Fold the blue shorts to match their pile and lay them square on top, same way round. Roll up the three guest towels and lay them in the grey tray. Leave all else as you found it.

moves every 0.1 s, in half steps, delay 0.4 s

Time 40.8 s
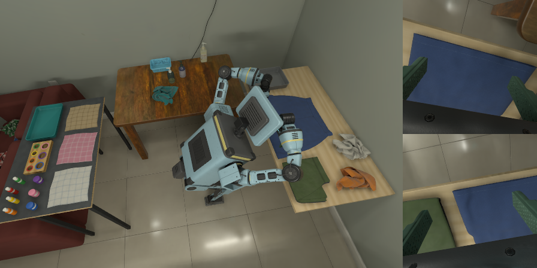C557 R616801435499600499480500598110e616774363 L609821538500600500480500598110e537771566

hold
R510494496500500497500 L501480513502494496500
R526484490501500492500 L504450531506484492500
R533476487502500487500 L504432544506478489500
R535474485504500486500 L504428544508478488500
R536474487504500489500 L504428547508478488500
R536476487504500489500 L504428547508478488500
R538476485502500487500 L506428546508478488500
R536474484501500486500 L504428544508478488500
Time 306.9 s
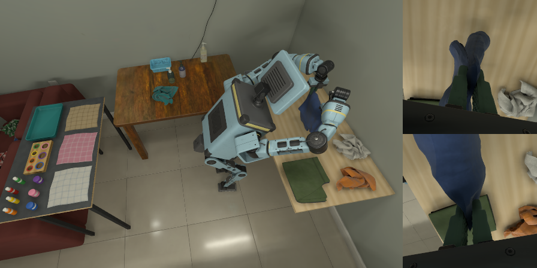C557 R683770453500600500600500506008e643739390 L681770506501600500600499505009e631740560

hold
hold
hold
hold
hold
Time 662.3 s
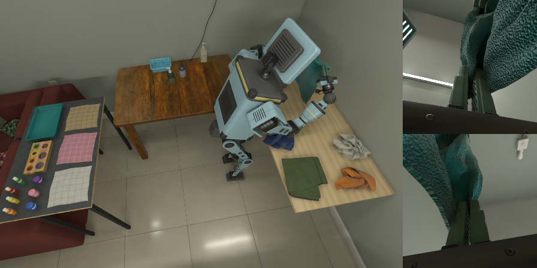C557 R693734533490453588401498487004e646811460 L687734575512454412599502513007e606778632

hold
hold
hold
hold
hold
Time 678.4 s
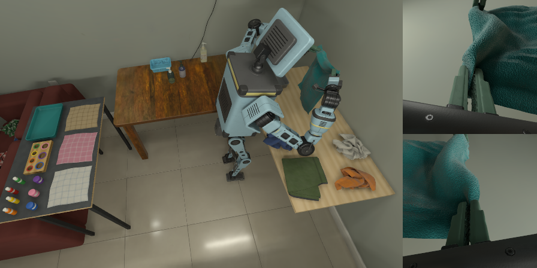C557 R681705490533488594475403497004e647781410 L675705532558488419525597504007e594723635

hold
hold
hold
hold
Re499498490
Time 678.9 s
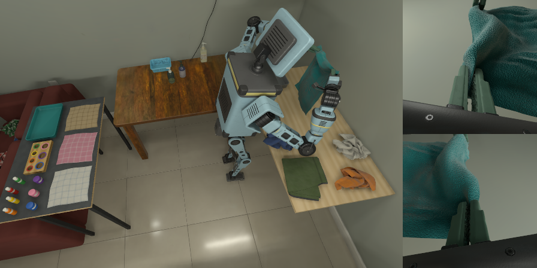C557 R680705489534492594482402498004e648780409 L674705531559492419518598502007e592718634

Re495482459
R499500501e490464431
Re488454423
Re486450427
Re486448433
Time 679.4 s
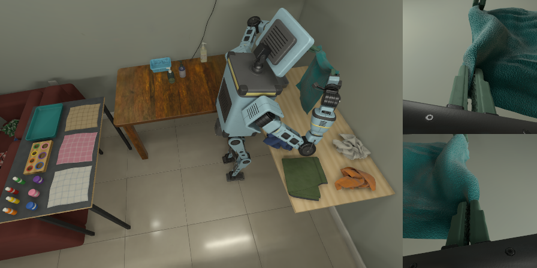C557 R680705489534492594482402498004e648780409 L674705531559492419518598503007e592718634

R500498500e483444438
Re482442444
Re482442449
Re483444456
Re483444462
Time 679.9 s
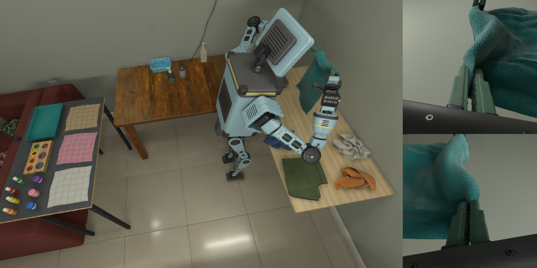C557 R680705490534492594482402498004e645767389 L674705531558491419518598503007e592718634

Re482444468
Re483448472
Re483450478
Re483452478
Re484452482
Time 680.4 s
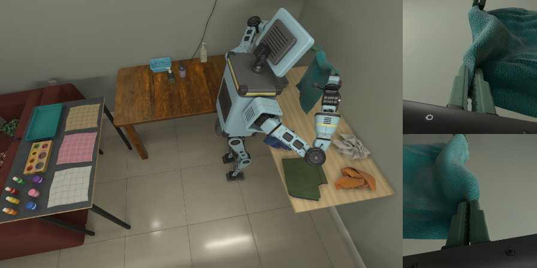C557 R680705490534492594483402498004e640752376 L674705531559492419518598503007e592718634

R500502500500498500500e485458486
Re485458489
Re486458491
Re488460492
R499500501e488462495
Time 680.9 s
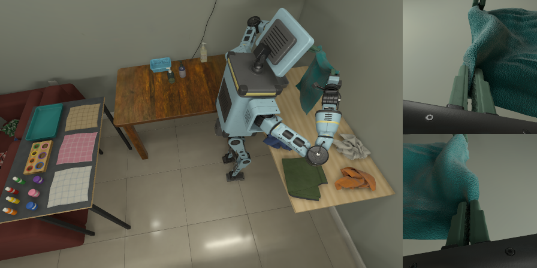C557 R680705490534492594482402498004e635735370 L674705531559492419518598503007e592718634

Re488460495
Re489468494
Re495478497
R500498500e496486498
Re499494499
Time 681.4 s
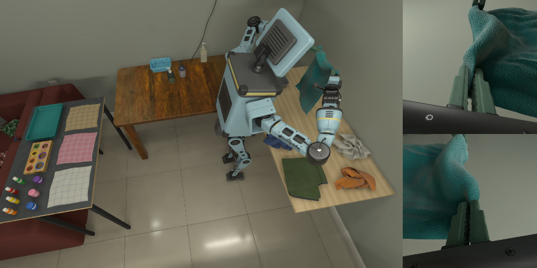C557 R680705490533492594482402498004e631724368 L674704531558491419518598503007e592718634

hold
hold
hold
hold
hold
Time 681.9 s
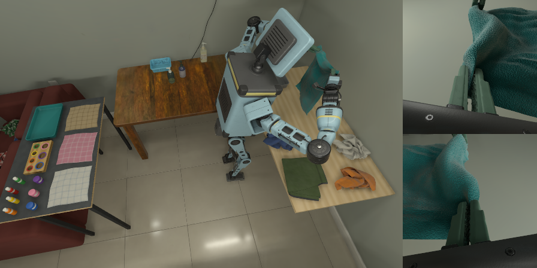C557 R680705489533492594482402498004e630721368 L674705531559492419518598503007e592718634

Re503516500
hold
R500502500501500501500
hold
hold
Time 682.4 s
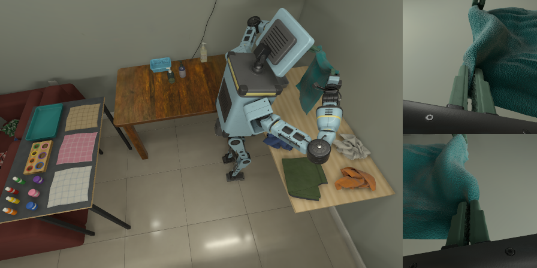C557 R680705490533492594482402498004e631722368 L674705531558492419518598503007e592718634

hold
hold
hold
hold
hold
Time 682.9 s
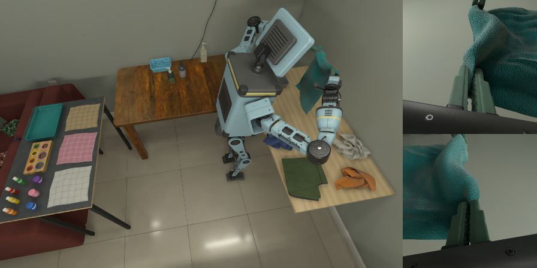C557 R680705490533491594482402497004e631723368 L674705531559492419518598503007e592718634

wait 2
R503502500502502485500 L503506500502502485500
R506506500503502470500 L506510500505502469500
R507510502505500466500 L508512501505500466500
R504504502505500463500 L504504499504500465500
R500502500507500462500 L500502500504500462500
R500502500507500462500 L500502500505500463500
R501504501504500462500e511534509 L501504499505500463500
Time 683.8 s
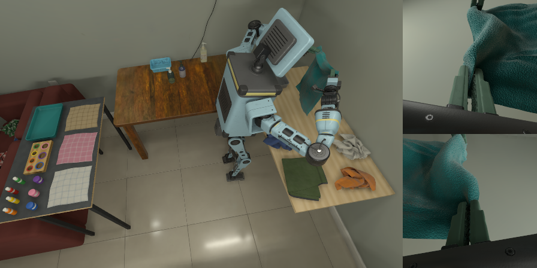C557 R680706490532485594469405496004e633730368 L675706531556485419532595505007e595726635

R503504503505500463500 L504504499504500462500
R503504503505500463500 L504504499504500462500e515552484
R501502501507500462500 L501502499505500463500
R500502500505500463500 L499502499505500463500
R501506501505500463500 L503508497505500463500e518548478
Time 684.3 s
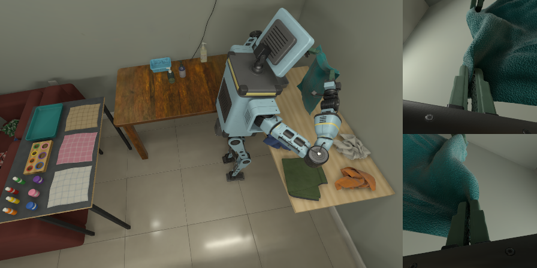C557 R681707490523469592435425491004e636742371 L676707531547469418565575509007e601748632

R501504501504500462500 L503504497505500463500e520544477
R504504502505502463500e512504511 L504504499505500463500
R501502501505500463500 L501502499505502463500
R501502501504500462500 L501502499505500463500
R501504501504500462500 L501504499505500463500
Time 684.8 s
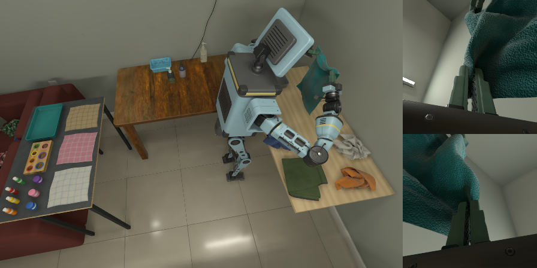C557 R681708490511459590415450488004e638746374 L676708531536460416585551512007e604757628

R501506501505500463500 L501504499505500463500
R503504500505500463500 L503504500505500463500
R501502499505500463500 L501504499505500463500
R501502499505500463500 L500502500505500463500
R501504501505500463500 L500502500505500463500
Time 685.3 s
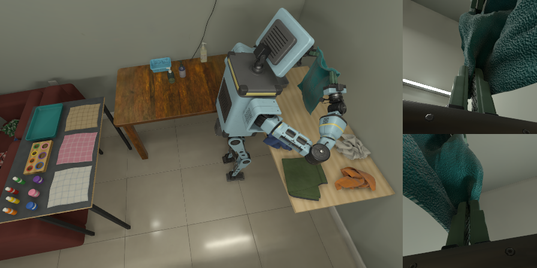C557 R682709491496453588402483486004e642747378 L677709531521454414597517514007e609765622

R501504501505500463500 L503502500505500463500
R503502500505500463500 L503502500505502463500
R503502500505502463500 L501504499505502463500
R501504501504502465500 L501504499505500463500
R500504500504500465500 L501502501505500463500
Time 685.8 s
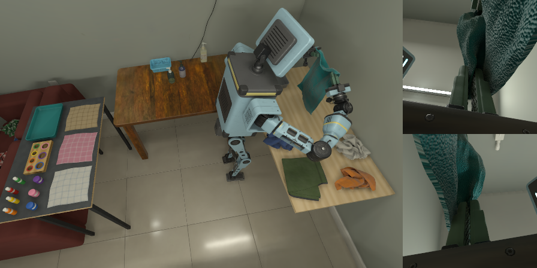C557 R682710491479453586403518486004e646749383 L677710531504454411597482514007e614768617

R501502499504500462500 L501502501505500463500
R503502500504500462500 L501504499505500463500
R501502501505500463500 L501502499505500463500
R501504501505500463500 L503504500505500463500
R503504500505500463500 L503504500505500463500
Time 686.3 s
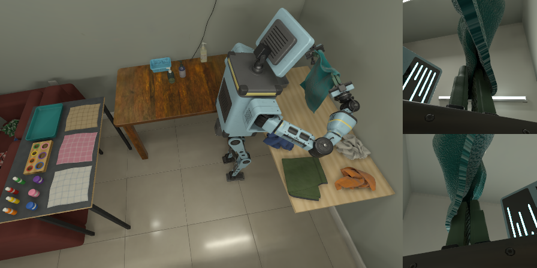C557 R683711491464459584415551489004e650749388 L677711531488460409585449512007e621768611

R503502500505500463500 L500502500505500463500
R503502500505500463500 L500502500505500463500
R500502500505500463500 L503502500505500463500
R500504500505500463500 L503502500505500463500
R501504501504500465500 L501504499505500463500
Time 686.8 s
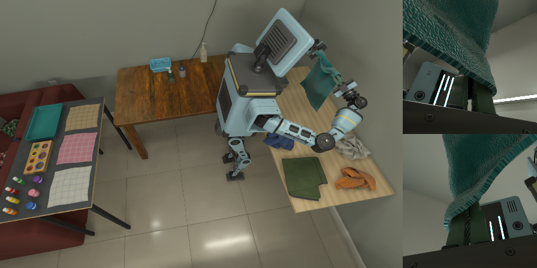C557 R684712491452470582438578492004e654747394 L678712531476471408562422509007e627764606

R503504500504500462500 L501504501505500463500
R501502499504500462500 L501504501505500463500
R501502501505500463500e505478509 L501502499505500463500
R501504501505500463500 L501502499505500463500
R501504499505502463500 L501502501505500463500
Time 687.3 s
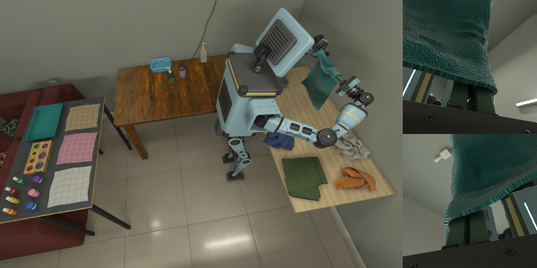C557 R684713491444485581469595496004e657744399 L679713531468485406531405505007e631759602

R501502499505500463500 L501504501507500462500
R503502500504500462500 L501502499507500462500
R501504501502500463500 L501502499506500465500
R501504501505500463500 L501504501505500463500
R501502501505500463500 L501504501505500463500
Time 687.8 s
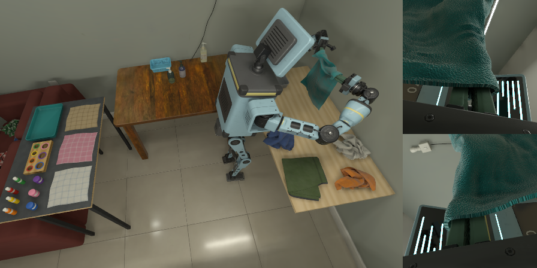C557 R684714491442501581504600501004e658739402 L679714531465501406496400500007e634754600

R503504500505502463500 L503502500505500463500
R501502499505502463500 L503502500505500463500
R501502499505500463500 L501504499505500463500
R501502501502500463500 L501504501505500463500
R501504501502500463500 L501502501505500463500
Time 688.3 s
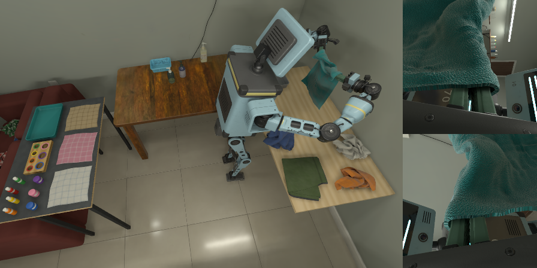C557 R685715491445518582538592506004e659735403 L680715531469518407462408494007e635749599

R503504500505500463500 L501502501505500463500
R501504499505500463500 L503504500505500463500
R501504499505500463500 L503504500505500463500
R503502500505500463500 L500502500505500463500
R503502500505500463500 L501502501505500463500
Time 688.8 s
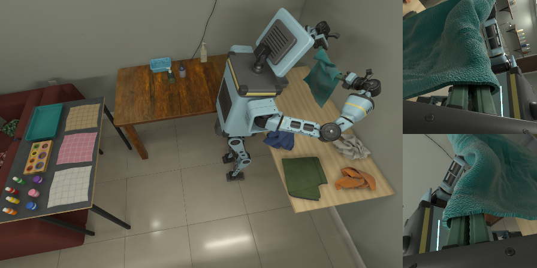C557 R685715492454532583567573509003e658733402 L680715531478532408432427491007e635746600

R501502501505500463500e490494482 L503504500505500463500
R503504500505502463500 L503504500504500465500
R501504499504502465500 L501504501505500466500
R501504499503500479500 L500502500503500479500
hold
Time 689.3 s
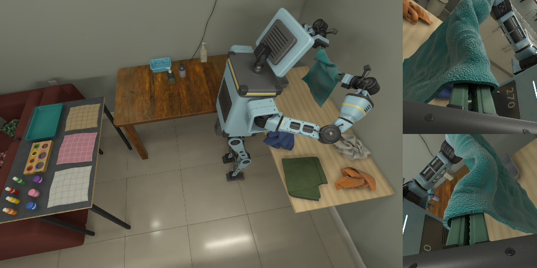C557 R686716491467541585588545513003e657732398 L681716532491542410411455488007e634746603

hold
hold
L500500500
hold
hold
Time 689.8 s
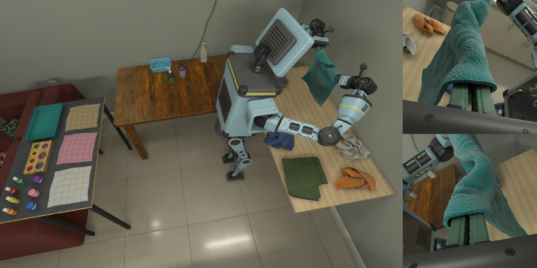C557 R686717491476545586596526513003e655732395 L681717531500545411404474487007e632747605

hold
hold
hold
hold
hold
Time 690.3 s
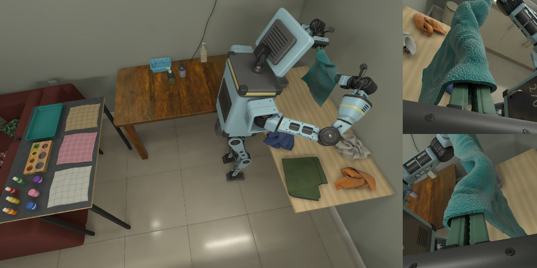C557 R686717491476545586596526513003e655732395 L681717531500545411404474487007e632747605

hold
hold
hold
hold
hold
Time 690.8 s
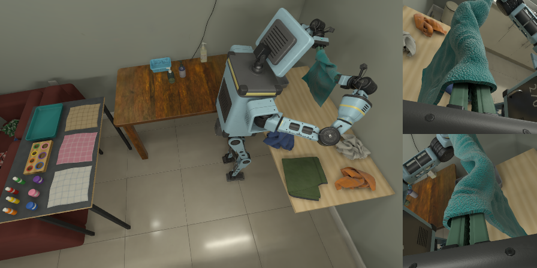C557 R686717491476545586596526513003e655732395 L681717531500545411404474487007e632747605

R497504505501500492500 L498504507502500493500
R495508510501500483500 L495508512502500485500e492514509
R494508511503500482500 L493510517503500482500
R495510510503500482500 L493510517503500482500
R495510510501500480500 L495510515503500479500
R496510511500500479500 L496510514503500479500
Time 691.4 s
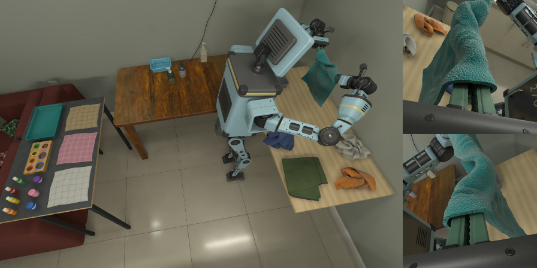C557 R686717492477545586596524513003e655732395 L681717532501546411404476487007e632747605

R495510510501496477500 L495510512503502479500
R495510510503494479500 L494510511503506479500
R497510508503492479500 L494510511503508479500
R495508507504490478500 L494508511504510478500
R494508508503488476500 L494510511504512478500
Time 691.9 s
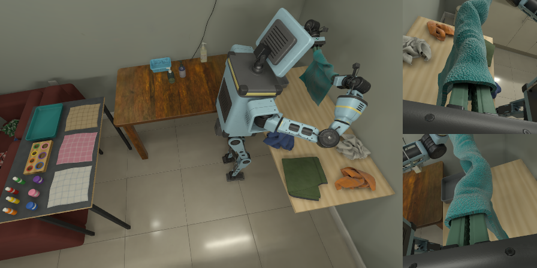C557 R685720495485547587599506514003e654734393 L679720536510547412401494486007e628751609

R494508508501486477500 L494508511504514478500
R494510508501486477500 L495508510504514478500
R494510508503486476500 L495510510503514476500
R494510508503486473500 L494510508504514475500
R494508508503486473500 L494508508504514475500
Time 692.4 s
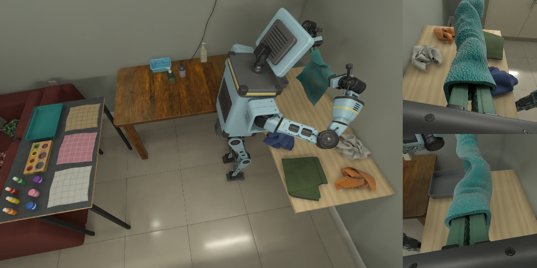C557 R683723497488547587596484522003e654736393 L677723539513547413401516494007e625754612

R495508507503486473500 L494508508504514475500
R495510507503486473500 L494510508503514473500
R494510508503484473500 L494510508505516472500
R494508508503484473500 L494510508505516472500
R494508508503484473500 L495508507505516472500
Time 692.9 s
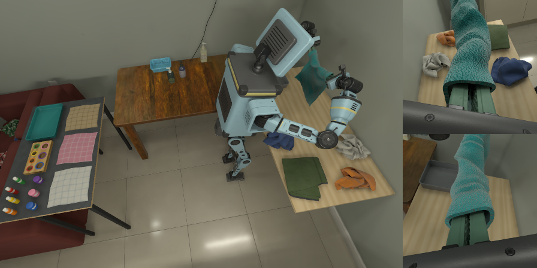C557 R682725499488548587586462533003e655739395 L676725542512548413408538508007e624757612

R495510507502484472500e500504503 L495508507505516472500
R495510507502486472500e500502500 L494508508505516472500
R494510508505486472500 L492510509505514472500
R494512511505484472500 L494512511504514475500
R494508511503484470500 L494508511505516472500
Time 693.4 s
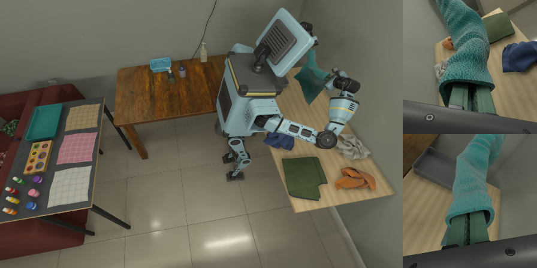C557 R680728502487548587568440543003e655742396 L674728544512548413423560523007e622760613

R492510509502484472500 L494510511505516472500
R492512509502484472500 L492512509506516473500
R494510511503484473500 L492510509504516475500
R494510511503484473500 L492510512503516473500
R494512511503484473500 L492512512505516472500
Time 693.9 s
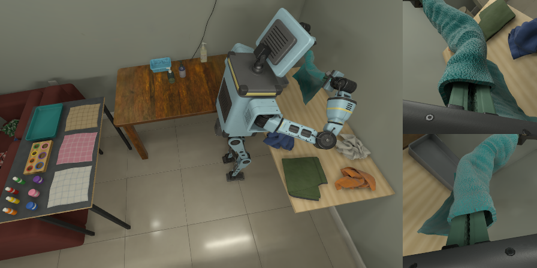C557 R678730504488549587542424549003e656744397 L673731547512549413446576535007e620763614

R492510509503484473500 L492510509506516473500
R492510509502484475500 L492510509504516475500
R492510509502486475500 L494510511504516475500
R494512511502486475500 L492510512506514476500
R494510511502486475500 L491510511506514476500
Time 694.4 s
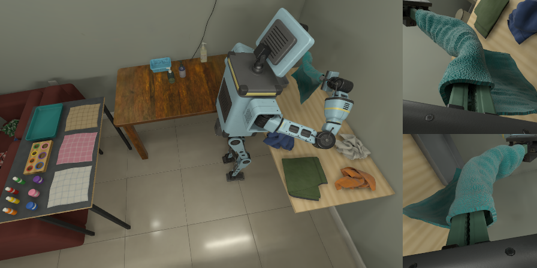C557 R676734507487549586513415551003e656747399 L670734550512549414473585545007e618766614

R492510509502486475500 L492510509503514476500
R492510509501486477500 L494510511504514478500
R494510511501486477500 L494510511504514478500
R495508510501488477500 L494508511504514478500e496512496
R494508508503488479500 L494508508504512480500
